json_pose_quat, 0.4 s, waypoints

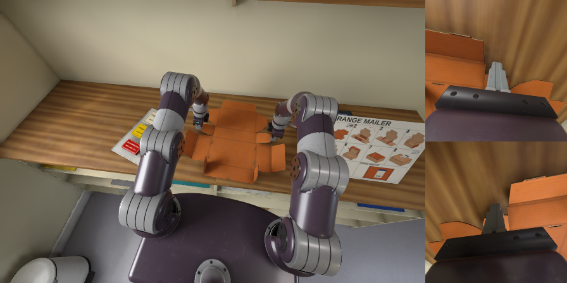R 558 -202 35, 2 -9 -100, -100 -2 -1, 0. L 549 203 37, 1 10 -100, 100 2 1, 0. Base. Head 12 58. Camera 11 14 785, 52 11 -85, 21 -98 0
{"right": {"position": [0.558, -0.202, 0.035], "rotation": [0.025, 0.713, -0.700, 0.036], "gripper": 0.000}, "left": {"position": [0.549, 0.203, 0.037], "rotation": [0.032, -0.698, -0.714, -0.037], "gripper": 0.000}, "base": [0.000, 0.000, 0.000], "head": [0.207, 1.006]}

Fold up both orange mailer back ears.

{"right": {"position": [0.557, -0.195, 0.040], "rotation": [0.021, 0.714, -0.700, 0.029]}, "left": {"position": [0.549, 0.198, 0.042], "rotation": [0.027, -0.698, -0.715, -0.032]}}
